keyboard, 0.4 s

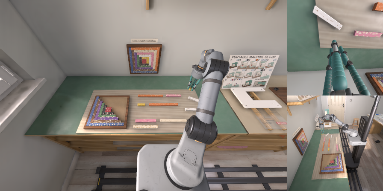R 416 644 619, -1 100 0, -68 -1 -73, 26. Base. Head 0 50. Camera 1519, 0 77 64, 100 0 0

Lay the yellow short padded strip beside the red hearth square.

> a101 r3 s25 q11 l1 x7
